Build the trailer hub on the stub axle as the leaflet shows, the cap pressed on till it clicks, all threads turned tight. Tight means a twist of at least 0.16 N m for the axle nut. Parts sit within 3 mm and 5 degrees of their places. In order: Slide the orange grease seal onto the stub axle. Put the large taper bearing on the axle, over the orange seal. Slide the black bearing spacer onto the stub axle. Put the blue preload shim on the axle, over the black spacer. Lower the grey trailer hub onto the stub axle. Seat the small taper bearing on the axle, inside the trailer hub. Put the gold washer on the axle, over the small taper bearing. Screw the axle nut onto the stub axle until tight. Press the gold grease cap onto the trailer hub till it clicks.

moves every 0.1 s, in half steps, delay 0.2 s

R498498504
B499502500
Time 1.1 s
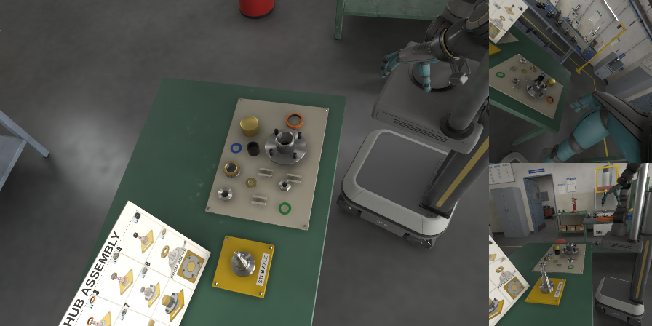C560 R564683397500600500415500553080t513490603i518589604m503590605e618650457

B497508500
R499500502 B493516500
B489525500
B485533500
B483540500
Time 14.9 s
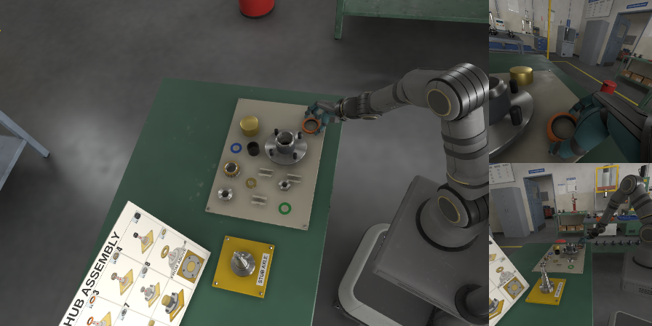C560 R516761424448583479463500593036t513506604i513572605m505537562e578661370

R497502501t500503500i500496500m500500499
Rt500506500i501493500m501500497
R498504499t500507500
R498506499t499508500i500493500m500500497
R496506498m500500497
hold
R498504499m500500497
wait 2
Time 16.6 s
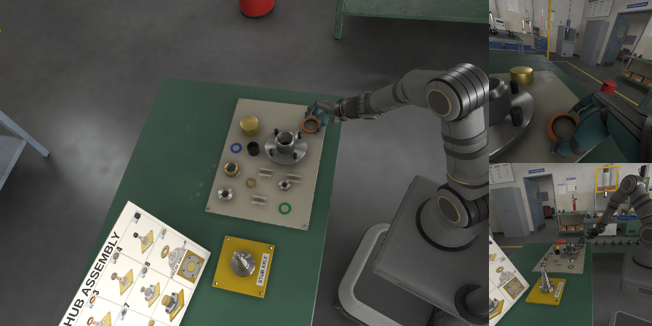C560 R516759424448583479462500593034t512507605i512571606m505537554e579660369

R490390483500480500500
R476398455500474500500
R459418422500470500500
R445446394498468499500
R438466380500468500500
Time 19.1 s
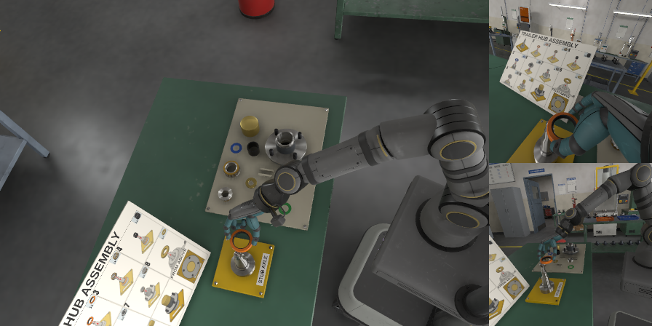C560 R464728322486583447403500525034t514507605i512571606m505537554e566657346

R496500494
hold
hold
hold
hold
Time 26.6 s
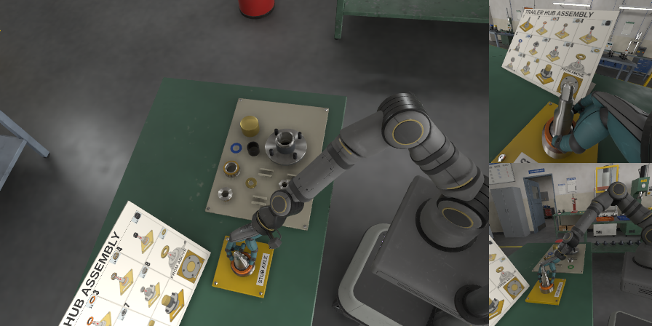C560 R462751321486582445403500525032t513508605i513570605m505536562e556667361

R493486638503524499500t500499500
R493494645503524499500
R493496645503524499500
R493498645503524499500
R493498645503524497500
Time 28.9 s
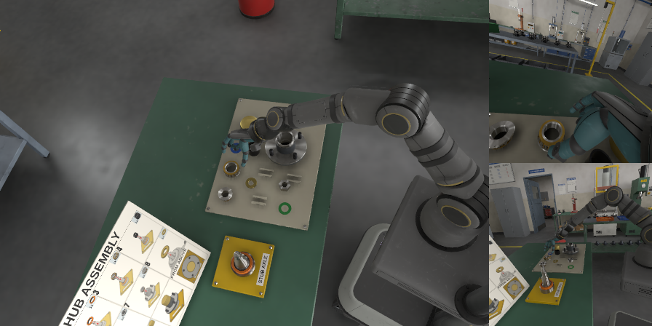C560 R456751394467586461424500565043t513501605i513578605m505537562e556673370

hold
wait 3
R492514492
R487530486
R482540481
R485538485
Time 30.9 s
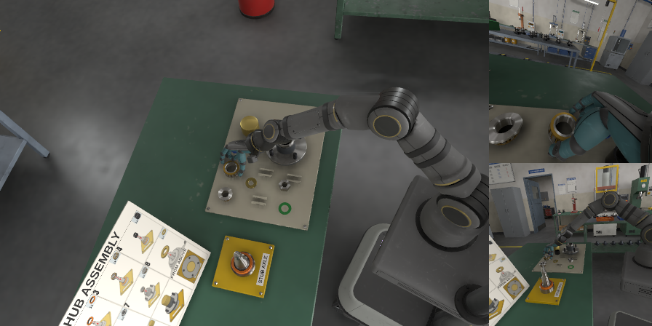C560 R453760391467586461424500565034t513507605i513570606m505537562e553678372

Rt500502500i500494500
Rt501507500i501488499m500500497
Rt501512499i501486498
Ri501488498
Rt500515498i501487498m500500497
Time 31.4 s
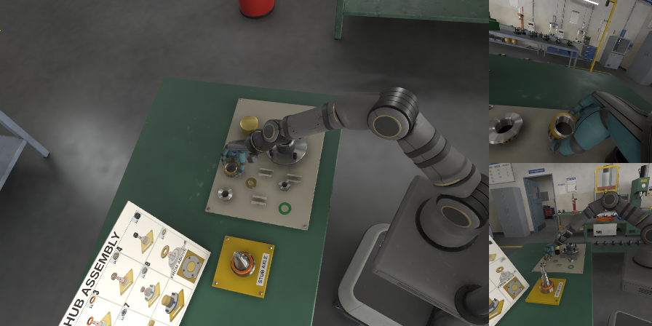C560 R453759391466586461424500565030t513508605i513566605m505537560e553678372

Ri501487498
Rm500500497
Rm500500497
hold
R500498500
R500490500m500501498
R500478500
R500456500500498500500
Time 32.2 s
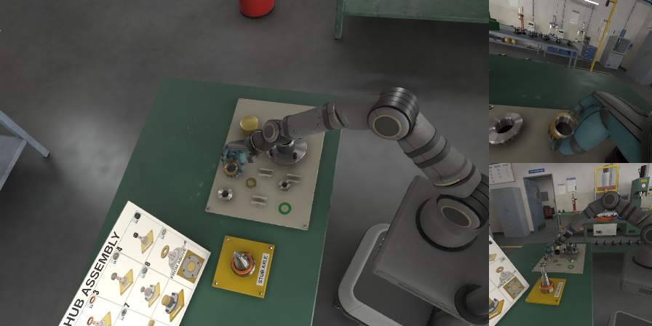C560 R453759391467586461424500565030t512509605i513566605m505537554e553678372

R500434500500494500500
R502404494500490500500
R503388482500486500500
R507392447500480500500
R511410413500478500500
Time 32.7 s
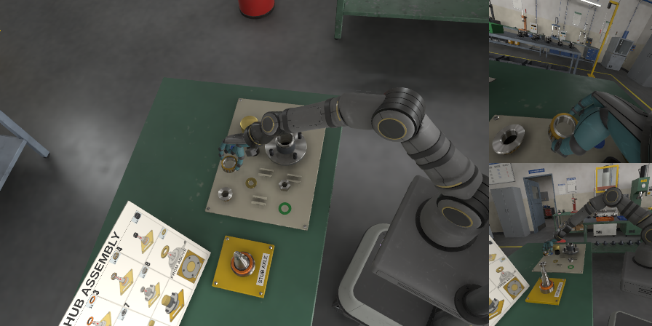C560 R453746389468586459421500561030t512509605i513566605m505538553e555672367

R513436382500476500500
R515456367500476500500
R516468359500476500500
R518472360498476499500
R517472357498476499500
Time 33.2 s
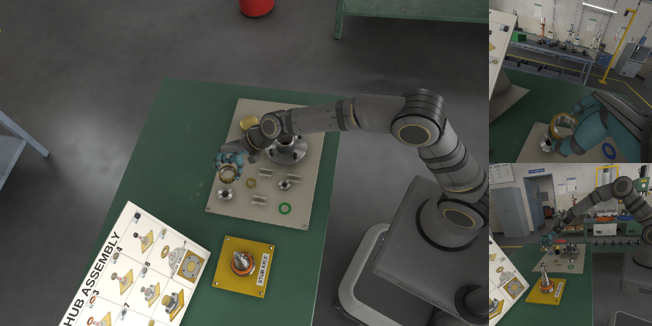C560 R456733368475586455413499549030t512509605i513566605m505538553e560663358

R519474358498476499500
R517474357500476500500
R519474358500478500500
R518474362500478500500
R516480370500480500500
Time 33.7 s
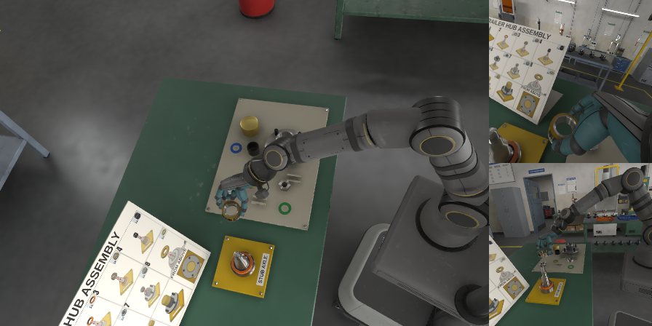C560 R459728339482586452406500534030t512509605i513566605m505538553e564658349

R512494394500482500500
R510508421
R506512455498492499500
hold
R502502494
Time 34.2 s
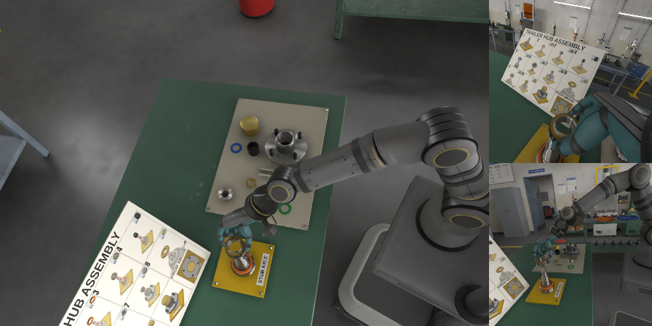C560 R461727319488586450403500524030t512509605i513566605m505538553e565657344

hold
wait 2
Rt502514499
hold
R500498504
hold
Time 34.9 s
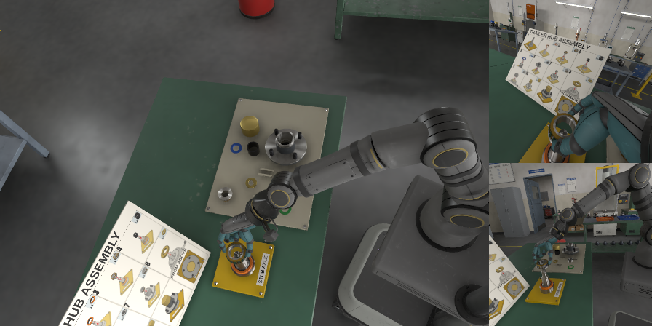C560 R462728318488586450403500523030t513509605i513566605m505538553e565657344

hold
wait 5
R500506504
R498514504
R498530504
R499542502
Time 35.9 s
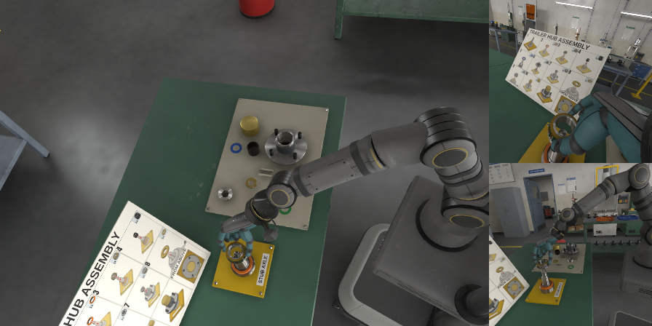C560 R461728318488586450403500523030t513509605i513566605m505538553e564657344

R501550503
R501552503
R501546503
R501538503
R501530503
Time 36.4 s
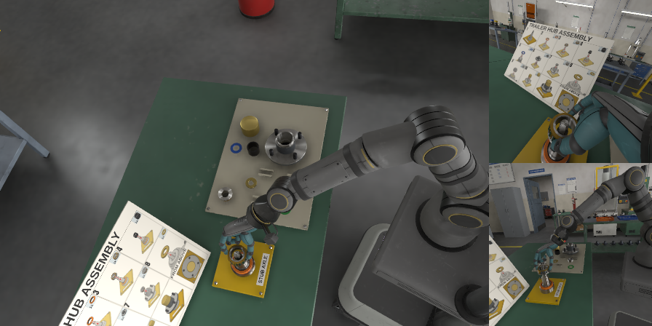C560 R461737318488586450403500523030t513509605i513566605m505538553e560660348

R502526501
hold
hold
hold
hold
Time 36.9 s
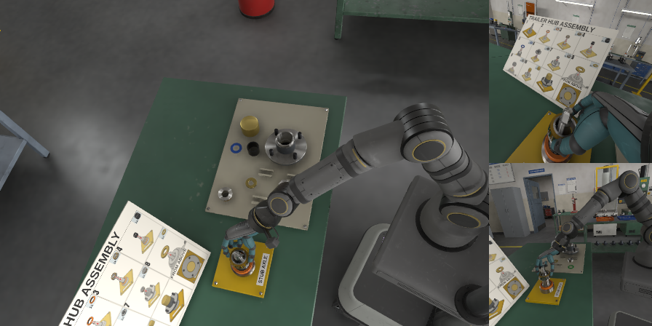C560 R461742318488586450403500523030t513509605i513566605m505538553e558662350

Rt501527494i503475493m500500501
Rt503542485i506461483
Rt504549480i507455477
Rt504550478i507454475m500500499
R499506502t504549478i508453475
R499514502
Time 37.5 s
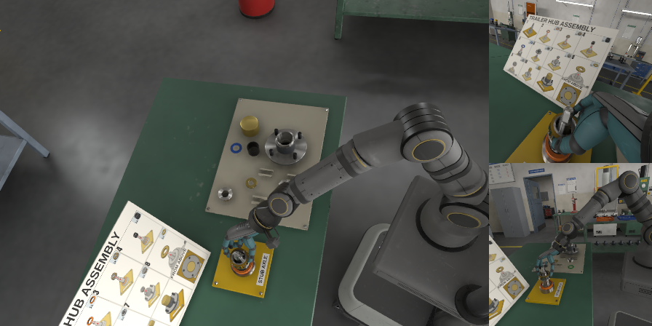C560 R461742318488586450403500523028t514511605i513565605m505538554e558662350

R498524504
R498530504
R498534504
R497536501
R497538501t501546479i508451475
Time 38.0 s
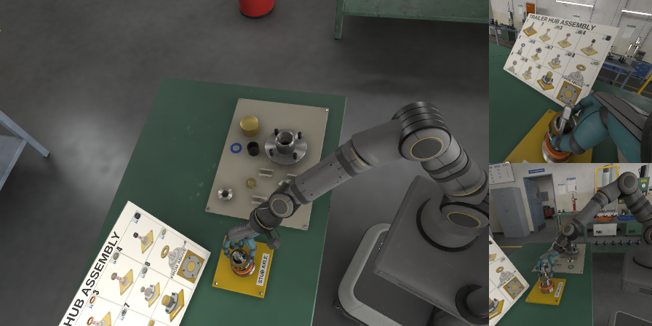C560 R462745318488585449403500523027t516512605i513567605m505538553e557663352

R497538501
R497540503
R497540503
R497540503
R497540503t499547479i508451475
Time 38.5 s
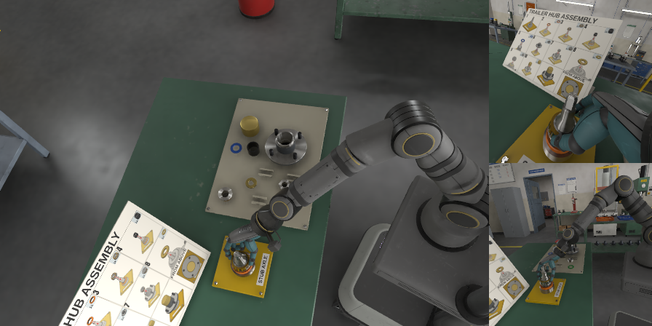C560 R462750318488585449403500523027t517512604i512567605m505538553e555666355

R497534501
R499532502t502548478i508452476
hold
hold
hold
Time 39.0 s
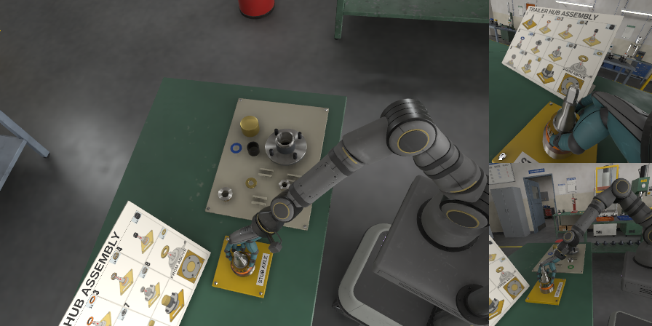C560 R462752319487585449403499523028t519512604i513567604m505538553e553668357

R496520498t499538487i505461486
R496510500t498514498i501485498
R497494501t499500500i501500500
R498488499t500500499i501501500
R498488499t500500499i501502500
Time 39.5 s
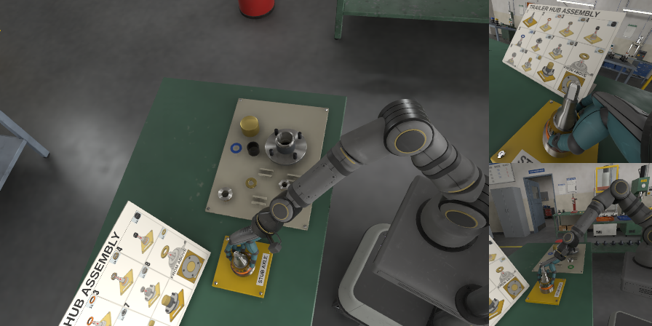C560 R461753319488585449403500522031t520509605i513568604m505538553e553668357

Rt501500500i501502500
Rt499496500i500505501m500500501
Rt496491500i500508501m500499505
R501498503t494494500i499505500m500500505
Rt495499500i499501500m500500505
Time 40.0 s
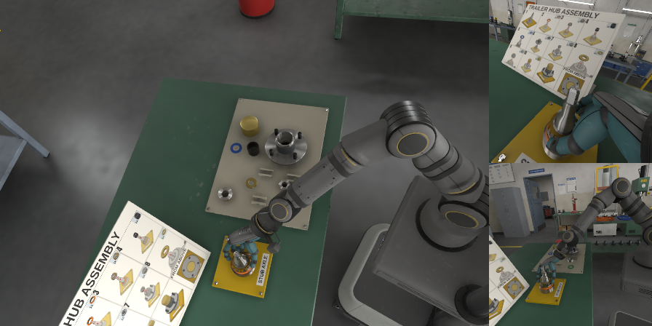C560 R461752318488586450403500523039t518504604i513574605m505537554e554667355

R502490510498502499500t497503500i500497500m500500505
R505472524498504499500t498504500
R510460552500510500500
R516460585500516500500m500500501
R519470613500522500500
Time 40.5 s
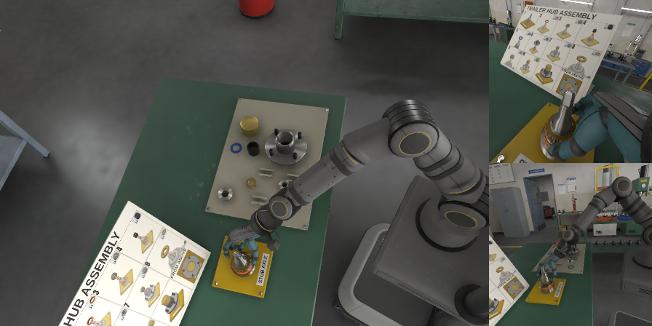C560 R462749321487585449403500525038t513505604i513574605m505537561e556665355

R522480631500524500500m500500501
R524488638500526500500
R523492640500526500500e538492534
R523494640500526500500e533496529
R523494640500526500500e530498526
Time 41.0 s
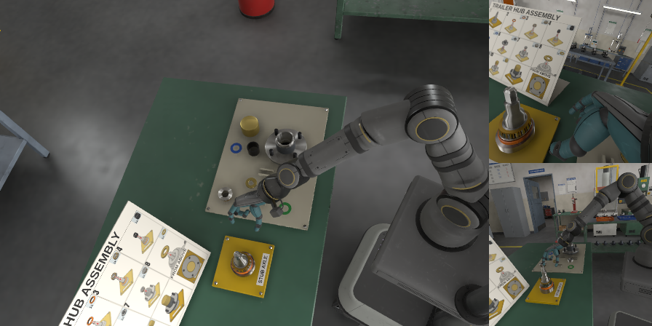C560 R466745346479585452408500540037t512505604i513574605m505537562e565662361

R522494642500526500500e528500527
R524494643500526500500e524502525
R524494643500526500500e518504525
R524494643499526502500e514506523
R522492642499526502500e510508522
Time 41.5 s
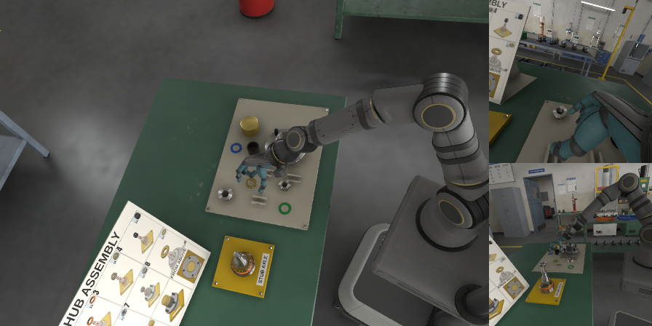C560 R470743373471585456417500556037t512505604i513574605m505537562e570662366

R522492642500526500500e506512522
R520496637500526500500e501514524
R519502630500526500500
R512514605500524500500
R502528566500518500500
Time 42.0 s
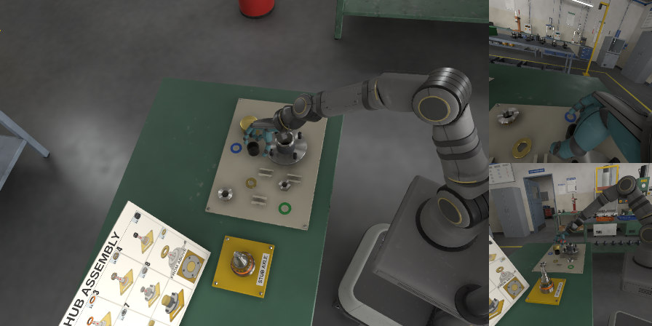C560 R474742401463585462428500569037t512505604i513574605m505537562e571664371

R494532530500512500500
R494526508
hold
hold
hold
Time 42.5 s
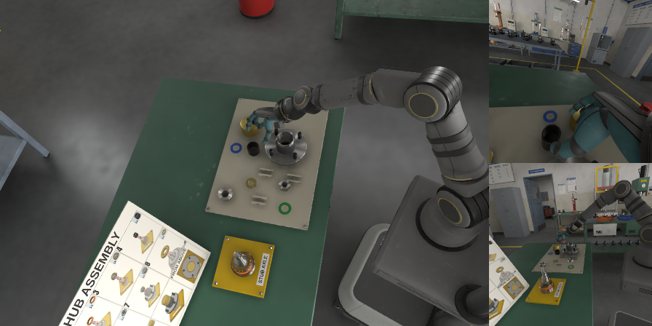C560 R474747409460585465434500575037t512505604i513574605m505537563e569667375

hold
hold
hold
R498500499
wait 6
R494516493t501504500i500495500
R488534486t501516499i501483499m500500498
R484546482t500506500i500494500m500500499
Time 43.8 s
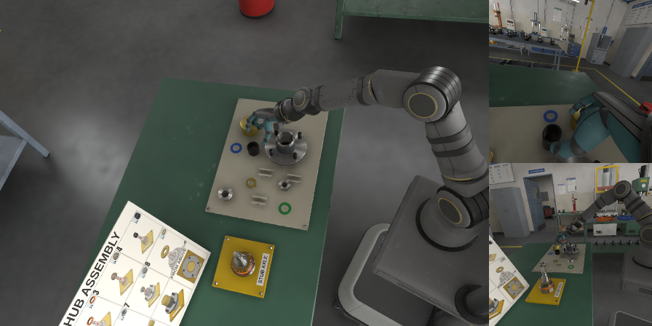C560 R474747409460585465434500575037t512506604i513573605m505537563e569668375

R483548484t499497500i499504500m500500501
R488540488m500500501
R491532492
Rt500498500
R496510498
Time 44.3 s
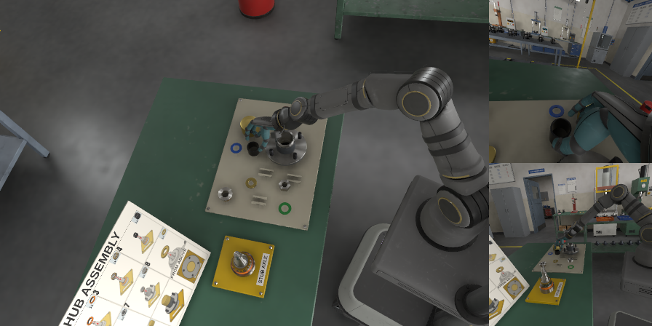C560 R471756406460585465434500575032t512509604i513570605m505537562e567672379

hold
hold
hold
Rt500504500i500496500
Rt500510500i500491500
Rt500506500i500493500
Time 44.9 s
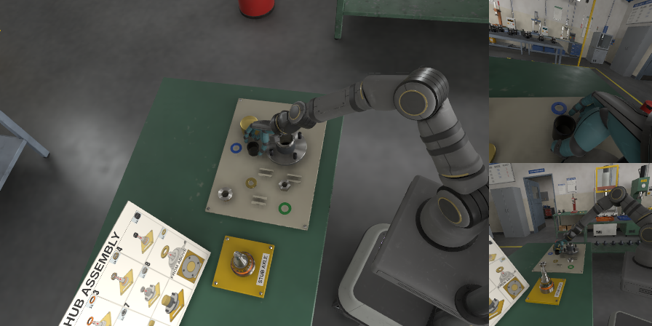C560 R470757406460585465434500575032t512508604i512570605m505537562e567673380

Rt501505500i501495500m500500499
Rt501511499i501490499m500500497
Rt502517497i502485497
Ri501486497m500500497
Rt501516496i502484496m500500497
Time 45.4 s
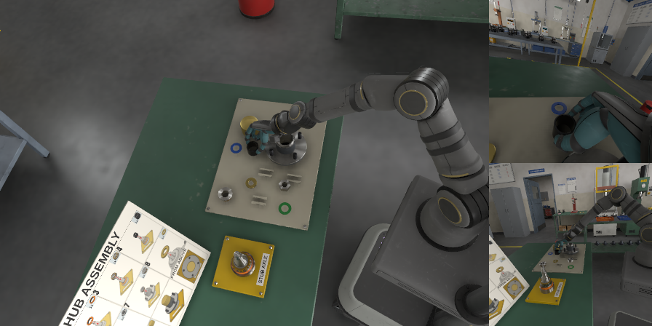C560 R470757406460585465434500575019t513517604i513561605m505537560e567673380

hold
Rm500500497
hold
hold
R502490501m500500498
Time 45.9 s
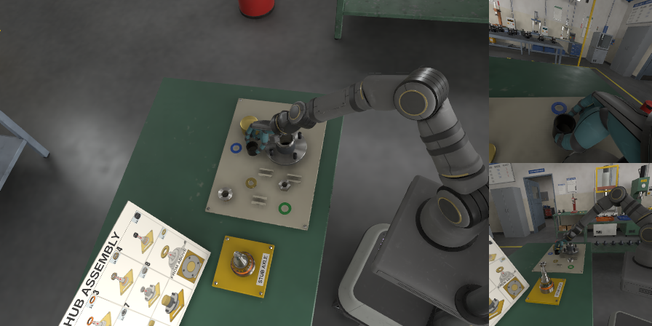C560 R470757406460585465434500575019t513518604i513562605m505537556e567673380

R502478501
R501458498500496500500
R498444488500490500500m500501498
R496440459500484500500
R492444423500480500500
R489450393500478500500
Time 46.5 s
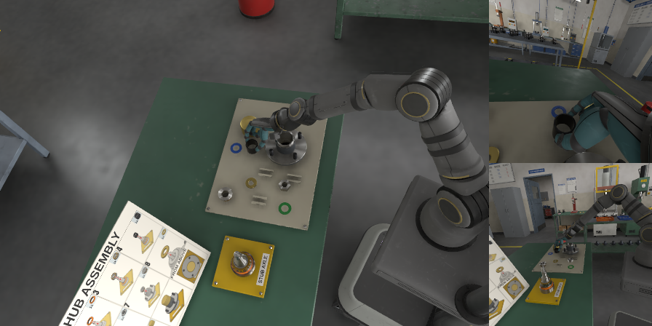C560 R470751405461585464432500573019t513518604i513562605m505538553e567669375

R488454375500474500500
R488456369500474500500
R487456368500474500500
R487456368500474500500
R487456368498474499500
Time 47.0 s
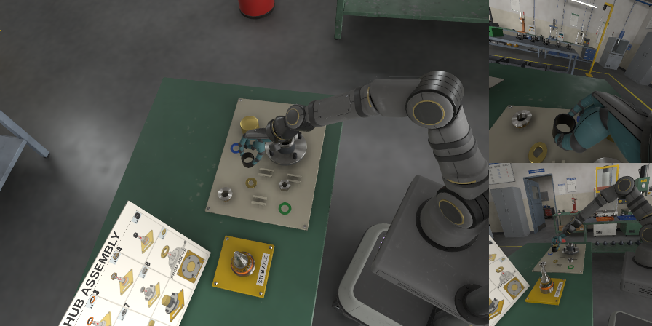C560 R468742383467585459421500562019t513518604i513562605m505538552e569662366

R487458366498474499500
R487458368498474499500
R487458366500474500500
R487458368500474500500
R487456368500474500500
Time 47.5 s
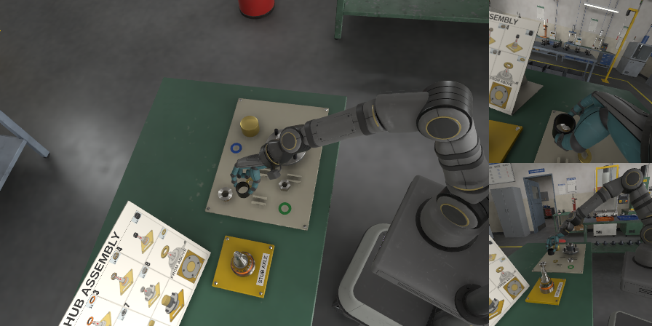C560 R465733357475585453412500547019t513518604i513562605m505538552e569657355

R487458368500474500500
R487460373500474500500
R488468380498476499500
R491486403498482499500
R492502427498486499500
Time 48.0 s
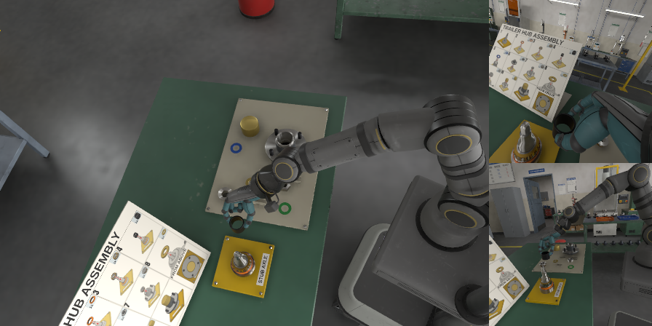C560 R463725330484585450405500531019t513518604i513562605m505538552e568656347

R496508457
R498506480499496502500
hold
hold
hold
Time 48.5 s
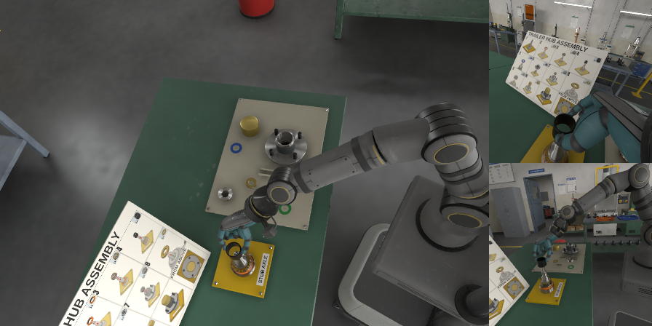C560 R461725318488585448403501523019t513518604i513562605m505538552e565657346

hold
hold
Rt502515497
R500498504
hold
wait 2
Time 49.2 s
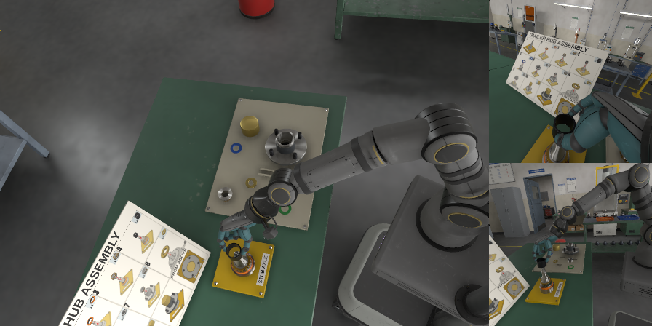C560 R461725318488585448403500523019t513518604i513561605m505538552e565657346

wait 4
R503510503498500499500
R504524506497500501500
R504542506
R502554505
R501560503
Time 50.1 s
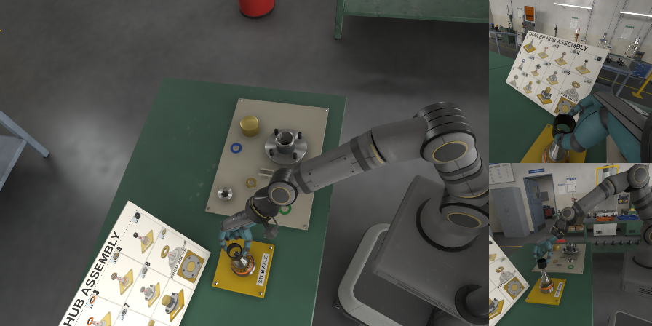C560 R462728319488584448403500523019t513518604i513561605m505538552e564658347

R501558503
R502554501
R502548501
R502540501
R501534503
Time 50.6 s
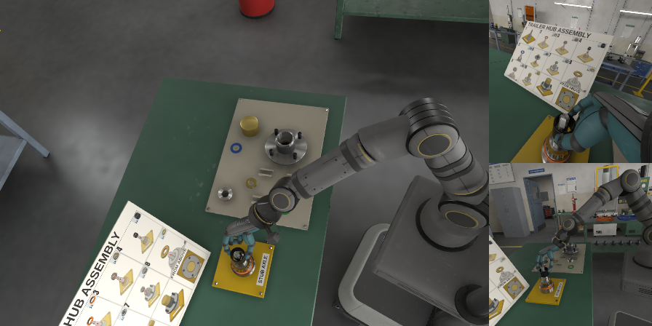C560 R462740319487584447403500523019t513518604i513561605m505538552e560661352

R501522503
hold
hold
hold
hold
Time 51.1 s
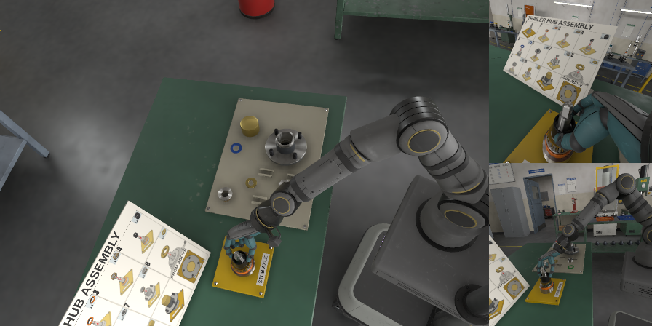C560 R462744319487584447403500523019t514518604i514561605m505538552e558663355

Rt501515497i501486497
Rt500506500i499496501m500500502
Rt500493502i499512502m500499504
Rt499479500i500524499m500499507
Rt499475499i500522498m500500505
Ri500515497m500500505
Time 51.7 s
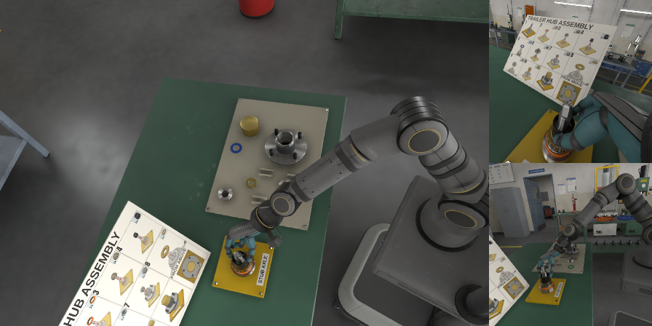C560 R462744319487584447403500523032t514510606i512573607m505537556e558663355

Rt500489497i501507498m500500504
hold
Rt500497499
hold
hold
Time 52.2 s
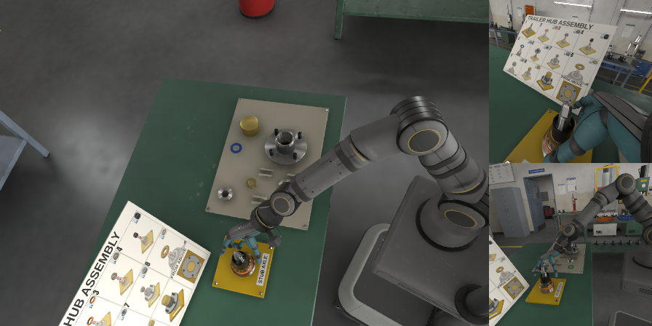C560 R462744319487584447403500523061t513489603i513589604m505537562e558663355

hold
R502482516500504500500t500504501i499496501
R504466536501508498500t500510499i499489497
R504464573503514499500t500514495i500484490
R504476604503518497500t500514488i500486487
R501494626505522498500t500511491i500494495
R498506638506524496500t500506498i500497500m500500499
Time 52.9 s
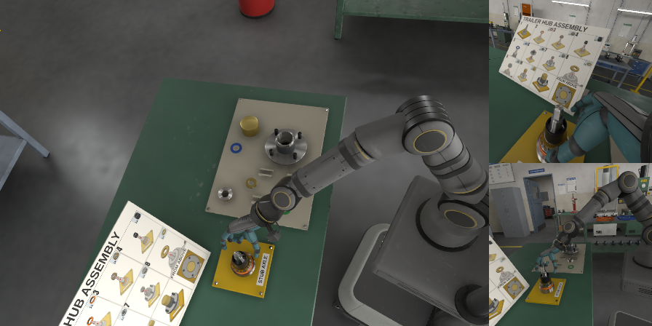C560 R462740325485585449404500528041t513502601i513573598m505537562e562661354

R496512642506524496500t500501497i500499497m500499500
R495516644506524496500t500500499i500500499
R497516644505526498500t500504499i501496499m500500498
R497518644505526498500t500501498i500500499m500501500
R497516644505526498500t500502499i500498499
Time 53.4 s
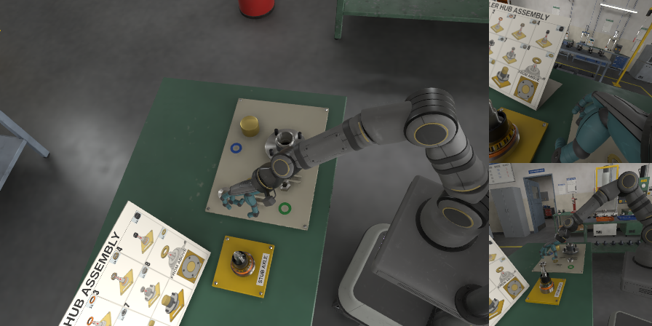C560 R462742352480587455409501542031t513509593i513569593m505536562e563662359

R495516644506526496500t499498498i499502498m500500501
R495518644506524496500t500499498
R495518644508524497500t500499499
R495518644508526497500
R496518642508526497500
